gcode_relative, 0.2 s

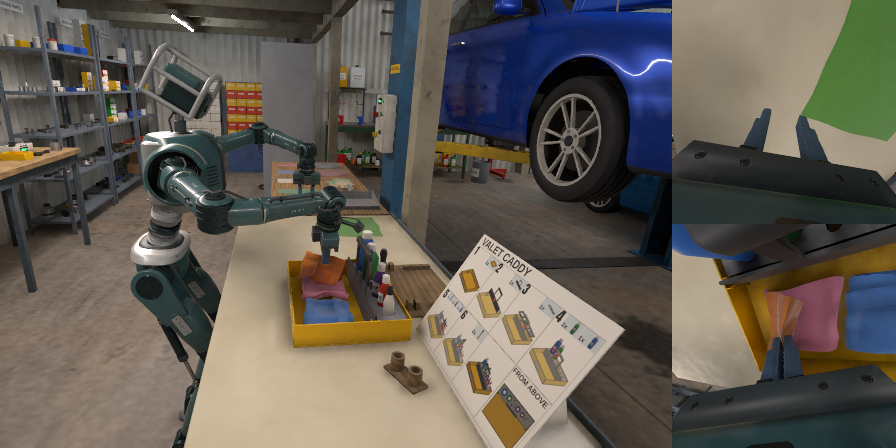R 476 -349 112, 0 33 -94, 0 -94 -33, 4. L 471 202 141, -1 0 -100, 100 0 -1, 36. Base. Camera 306 -1448 588, 17 93 -31, 99 -16 4

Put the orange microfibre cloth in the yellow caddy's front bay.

T1 G91 G1 X0.4 Y-3.6 Z-2.1 A0.4 B-0.2 C0.0 S5.2
